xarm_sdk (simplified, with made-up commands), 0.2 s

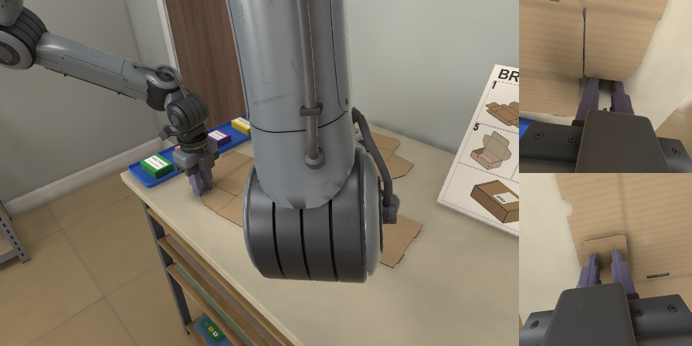R 263 -85 22, 0 25 -97, 100 1 0, 20. L 262 193 13, 3 6 -100, -100 4 -3, 20. Base. Camera -183 -435 560, 59 57 -57, 65 -76 -8
right.set_servo_cartesian([263.4, -85.3, 21.5, -179.9, -14.6, 90.5])
right.set_gripper_position(180)
left.set_servo_cartesian([261.7, 192.5, 13.2, -178.5, 3.5, -92.4])
left.set_gripper_position(182)
base.move(0.0, 0.0, 0.0)

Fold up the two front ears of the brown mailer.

right.set_servo_cartesian([262.5, -85.8, 12.9, -179.9, -15.0, 90.6])
left.set_servo_cartesian([260.1, 180.5, 14.5, -168.3, 2.0, -93.2])
left.set_gripper_position(177)
base.move(0.1, -0.2, 0.0)
